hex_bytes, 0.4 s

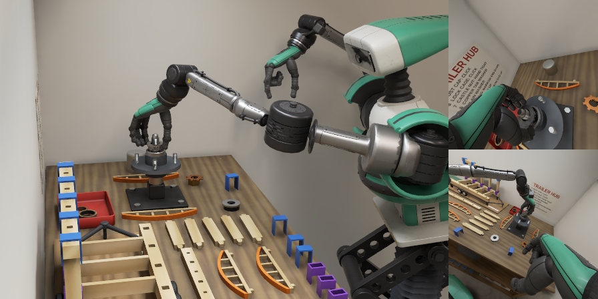R 169 415 1800, 6 97 -25, -97 -1 -25, 36, tips 15 11 125, 15 82 126, 7 44 74, -10 40 66, -22 39 59. L -172 518 1647, 1 100 0, 85 -1 -53, 50, tips 15 -14 124, 21 -79 125, 4 -79 125, -13 -80 121, -27 -82 109. Base. Camera 1541, 1 31 95, 100 -2 0

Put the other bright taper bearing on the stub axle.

8008008008008008009E180080080080080080080080080080080080080080080080B80274F8008008007B1800800800800800800800800800800800800800800800800800800
